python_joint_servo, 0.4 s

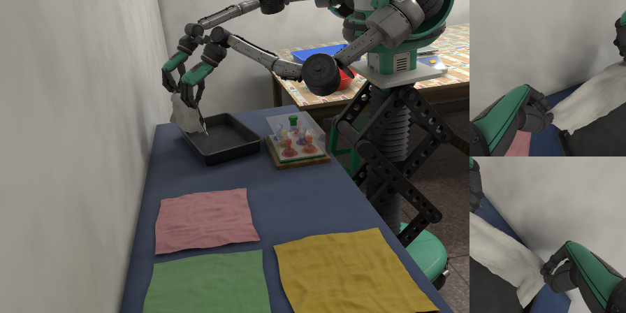R joints 93 33 -104 58 98 -40 4, 686 -192 205, 0 6 -100, 94 34 2, 0, tips 11 42 121, 20 45 124, 5 56 124, -12 47 122, -27 49 110. L joints 57 4 -45 74 10 -86 56, 623 9 212, 4 -8 -100, -97 -25 -2, 0, tips 16 -45 122, 21 -60 125, 4 -57 125, -12 -54 121, -27 -56 109. Torso joints 322. Base. Camera 583 1237 608, -5 -90 -44, -99 11 -11
right.servo_j([1.628, 0.579, -1.814, 1.006, 1.717, -0.697, 0.073])
right.gripper.move(0.000)
right.move_thumb(0.011, 0.042, 0.121)
right.move_index(0.020, 0.045, 0.124)
right.move_middle(0.005, 0.056, 0.124)
right.move_ring(-0.012, 0.047, 0.122)
right.move_little(-0.027, 0.049, 0.110)
left.servo_j([0.986, 0.069, -0.781, 1.295, 0.168, -1.501, 0.978])
left.gripper.move(0.000)
left.move_thumb(0.016, -0.045, 0.122)
left.move_index(0.021, -0.060, 0.125)
left.move_middle(0.004, -0.057, 0.125)
left.move_ring(-0.012, -0.054, 0.121)
left.move_little(-0.027, -0.056, 0.109)
torso.move(0.322)
base.move(0.000, 0.000, 0.000)

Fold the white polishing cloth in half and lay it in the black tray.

right.move_thumb(0.016, 0.044, 0.121)
right.move_index(0.020, 0.041, 0.123)
right.move_middle(0.004, 0.055, 0.124)
right.move_ring(-0.013, 0.047, 0.122)
right.move_little(-0.027, 0.050, 0.109)
left.move_thumb(0.016, -0.048, 0.121)
left.move_index(0.021, -0.057, 0.124)
left.move_middle(0.004, -0.054, 0.124)
